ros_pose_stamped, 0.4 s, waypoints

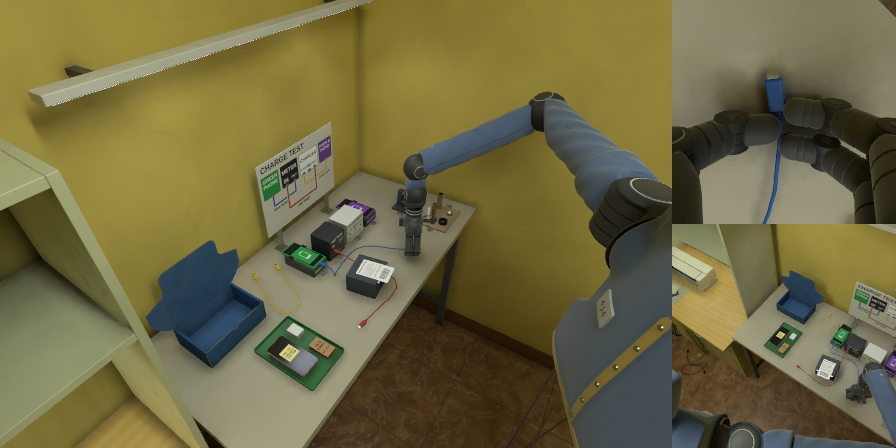R 509 -673 12, 0 0 -100, -15 99 0, 0, tips 0 -14 159, 15 9 160, -15 7 159. Base. Camera 502 498 1047, 19 -76 -62, -98 -21 -4
pose: {position: {x: 0.5088, y: -0.6733, z: 0.0120}, orientation: {x: 0.076, y: -0.997, z: 0.001, w: 0.002}}
gripper: {position: 0.0000}
thumb: {thumb_x: 0.0000, thumb_y: -0.0136, thumb_z: 0.1589}
index: {index_x: 0.0152, index_y: 0.0089, index_z: 0.1604}
middle: {middle_x: -0.0152, middle_y: 0.0069, middle_z: 0.1591}
base: {forward: 0.0000, left: 0.0000, turn_left: 0.000}

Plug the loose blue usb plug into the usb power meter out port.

pose: {position: {x: 0.5211, y: -0.6678, z: 0.0668}, orientation: {x: 0.161, y: -0.986, z: 0.038, w: -0.032}}
thumb: {thumb_x: 0.0000, thumb_y: -0.0103, thumb_z: 0.1570}
index: {index_x: 0.0152, index_y: 0.0053, index_z: 0.1589}
middle: {middle_x: -0.0152, middle_y: 0.0061, middle_z: 0.1588}
base: {forward: 0.0000, left: -0.0001, turn_left: 0.000}
